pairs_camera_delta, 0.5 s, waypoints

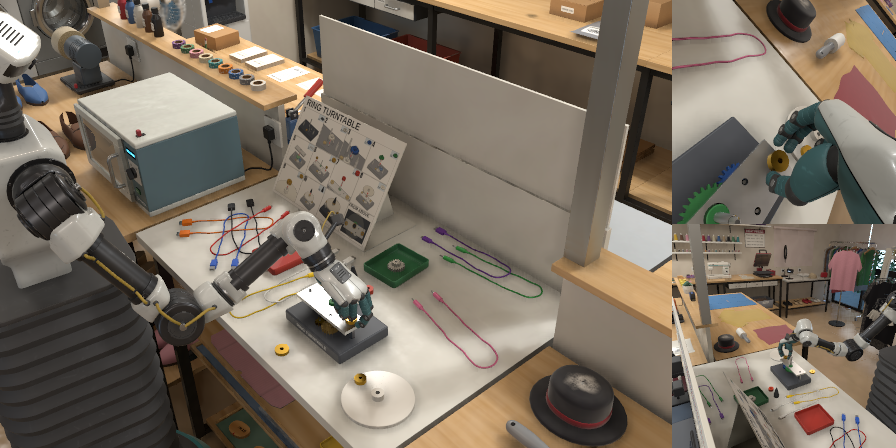R 33 196 1526, 5 82 56, 82 29 -50, 29, tips 15 25 124, 24 69 125, 7 69 125, -10 40 66, -22 39 60. Camera 1955, -5 -83 -55

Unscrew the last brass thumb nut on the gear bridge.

position x=+0 y=+0 z=+1 rotation rx=+0.3 ry=+29.0 rz=+19.3 grip=-8 thumb thumb_x=+0 thumb_y=+2 thumb_z=+0 index index_x=+0 index_y=-8 index_z=+0 middle middle_x=+0 middle_y=-5 middle_z=+0 ring ring_x=+0 ring_y=+0 ring_z=+0 little little_x=+0 little_y=+0 little_z=+0
